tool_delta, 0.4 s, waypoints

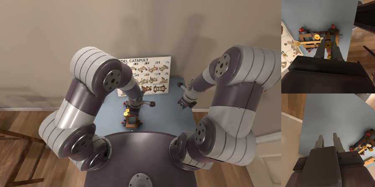R 257 637 304, 0 100 0, -82 0 -58, 34. L -25 657 278, 0 100 0, -27 0 -96, 23. Base. Head 0 57. Camera 811, 0 84 54, 100 0 0

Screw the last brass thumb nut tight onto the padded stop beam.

R500500500 L500500506500500500478 B500500500
